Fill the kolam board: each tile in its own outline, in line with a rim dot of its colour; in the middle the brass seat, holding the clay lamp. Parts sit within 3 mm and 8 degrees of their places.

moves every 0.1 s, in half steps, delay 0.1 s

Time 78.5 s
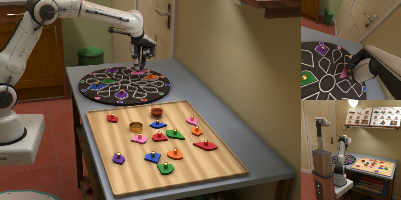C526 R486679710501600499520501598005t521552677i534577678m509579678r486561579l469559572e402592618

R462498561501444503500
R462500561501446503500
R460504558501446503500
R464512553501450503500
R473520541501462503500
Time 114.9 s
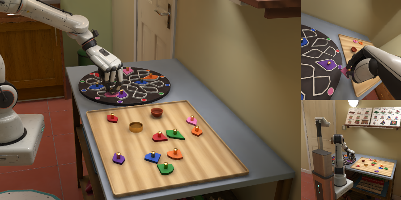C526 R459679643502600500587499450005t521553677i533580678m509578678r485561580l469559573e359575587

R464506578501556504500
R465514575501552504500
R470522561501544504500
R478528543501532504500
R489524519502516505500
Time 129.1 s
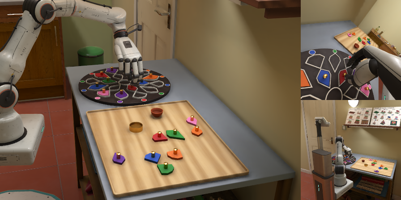C526 R484682670500600500545500411033t521539676i534593678m509594678r486557594l470555584e395591625

R530496385
R533498376500502500500
R534498372
R533498372
R533496372
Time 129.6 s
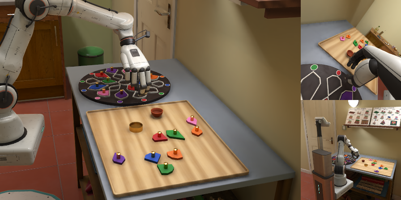C526 R493682638499600501544501410033t521539676i534593678m509594678r486557594l470555584e393584610

R535496372497502497500
R533498376
R535498372498504499500
R534498374
R534498374
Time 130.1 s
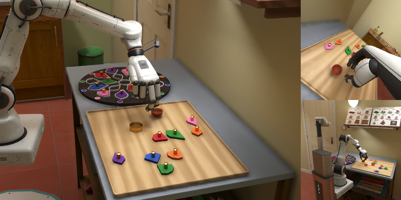C526 R503682603499600501543502410033t521539676i534593678m509594678r486557594l470555584e392582599

R533498376497502497500
R532502380
R527506395
R521510423
R513510452
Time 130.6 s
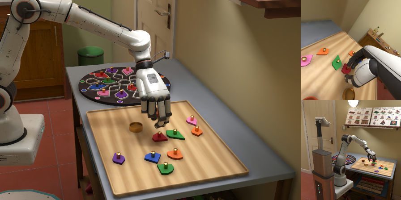C526 R511683574499600501542501409033t521539676i534593678m509594678r486557594l470555584e396583592

R505510480
hold
R500500500498502499500
hold
hold
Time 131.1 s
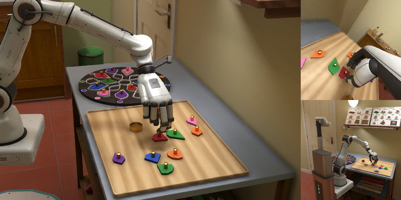C526 R512685572500600500541500409033t521539676i534593678m509594678r486557594l470555584e397583591

hold
hold
hold
R497500501
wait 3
R497504501t500504500i500496500m500495500
R497512501
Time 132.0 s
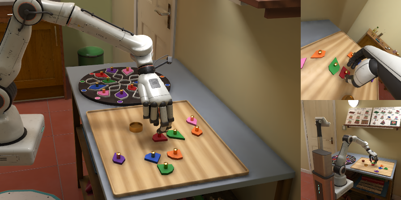C526 R512685572500600500541500409033t521539676i534593678m509594678r486557594l470555584e397583591

R497522501t500504500i500496500m500495499
R499526502t500503500i500496500m500495499
R500524500t500503500i500496500m500495500
R498514499t500503500i500496500
R496506499t500504500i500496500m500496500
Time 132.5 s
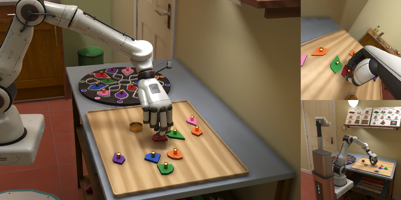C526 R512691573500600500541500409019t522545676i534586678m509585678r486557594l470555584e399584592

Ri500496500m500495500
Rt499504500i500496500
R500498500t499504500i500496500m500496500
Rt500504500i500496500m500495500
Rt500504500i500495500m500495500
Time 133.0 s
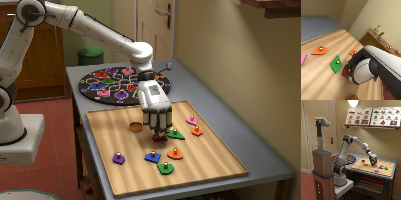C526 R512692573500600500541500409008t521550676i534580678m509579678r486557594l470555584e400584592

Rt500499500i500495500m501500500
Rt500502499i499499499m500499499
Rt501508498i499498499m500497498r500500497l500501498
Rt501512496i498498498m499495497r500500496l501501496
R498496499t501508498m500496498r500500496
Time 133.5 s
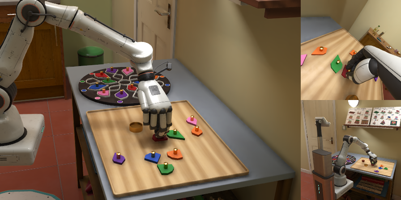C526 R512692573500600500541500409005t521552676i534579678m509578678r486557592l470556583e400584592

R498486499r500500496l501501496
R498472499t500505499m500497499r500500496l501501497
R497456501501498498500i500497499r500500496l500501497
R496448505500494500500t500505499r500501496l500501497
R493452519500484500500r500501496l500501497
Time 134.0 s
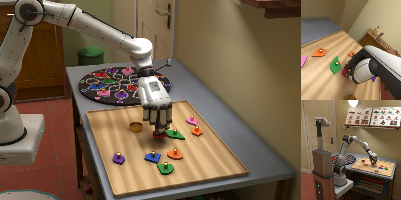C526 R511684573500600500543500410004t521552676i534579677m509577678r486558586l470557577e396583591

R491464533500472500500t501506498i499497499r500501496l500501497
R486480550500460500500t501507498i499496499r499501497l500501497
R483494560500452500500r499501497l500501498
R481498565500446500500r499502498
R482498564501446498500r500502498l500501499
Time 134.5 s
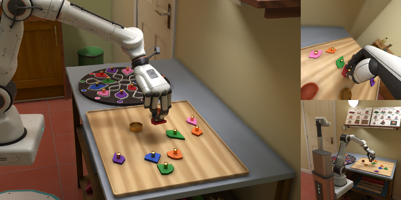C526 R508679585500600499570500429004t521553676i534579678m509577678r486559581l469559573e384579592

R483498566503446499500
R483498566503446499500
R482498568503444499500
R483498566502446501500
R484498564502446501500
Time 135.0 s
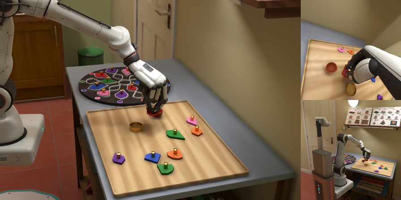C526 R504679603500600499596500473004t521553676i534578678m509577678r486561580l469560572e376577591

R483498566504446499500
R484498564504448499500
R485498560502450501500
R486498559502452501500
R484498558504450499500
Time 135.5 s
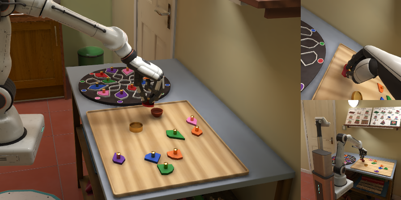C526 R500679621500600498598500522004t521553676i534578678m509577678r486561580l469560572e375576591

R482498562504448499500
R484498564504448501500
R484498569504446501500
R484498569504446501500
R485498567504446501500
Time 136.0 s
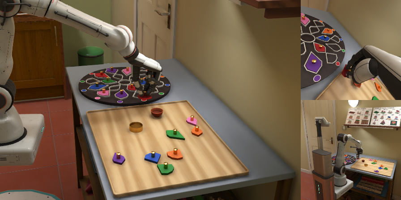C526 R496679638501600498575500566004t521553676i534578678m509577678r486561580l469560572e380578593

R482498568504444501500
R483502566504446501500
R484508562503448503500t499506498i499497499
R486518552503458503500
R489524538504468501500
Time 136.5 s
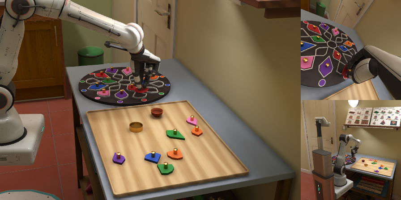C526 R492680656501600499534501594004t521553676i534579678m509577678r486561580l469560572e392582597

R493522521504482501500
R497516508502492501500
R497510501
hold
hold
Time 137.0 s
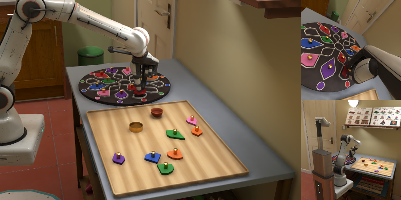C526 R491685661501600500522500597004t521553676i533579678m509577678r486561580l469560572e396583599

hold
hold
R497500497
R498502495502502501500
R498506495
R497508497500500500500
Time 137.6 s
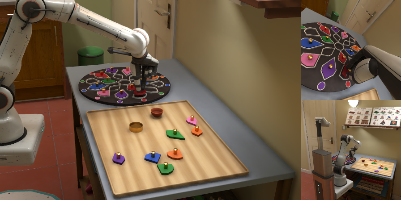C526 R491686660500600500523499597004t521553676i533579678m509577678r486561580l469560572e396583599

R497512497
R497512497
R499512497
R499506497
R498502499
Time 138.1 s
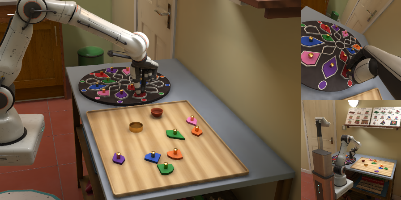C526 R490690660500600500523500597004t521553676i533579678m509577678r486561580l469560572e397584599

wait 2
Rt501505499i500498499m500498499
Rt500502500i500499500m500499500
Rt500499500i500501500m500501500
Rt500498500i500502500
Rt500498500i500502500m500502500
Rt500497500i500503500m500503500
Rt500493500i500506500m500508500r500499502l500499502
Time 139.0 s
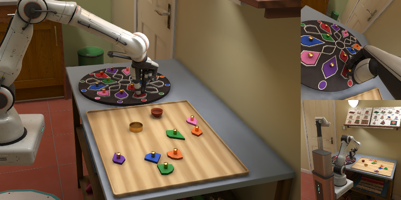C526 R490690660500600500523500597007t521551676i534581678m509579678r486561580l469560572e397584599

Rt500486500i500511500m500515499r500498506l500500504
Rt501483500i500511500m500513500r500498505l500498505
Rt501485500r500498509l501497508
R499498497t501498501i500505501m500502501
Rt500504501r500499506l501500504
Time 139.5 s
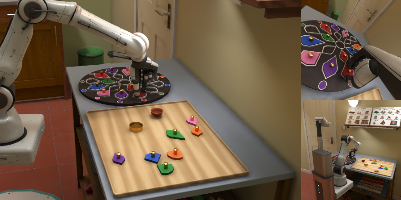C526 R490690660500600500523500597039t521533676i534592678m509594678r486558588l469557580e397584599

Rr500500503l501500502
Rt500504500i500502500r500500503l501500502
hold
R498490499l500499502
R498480499
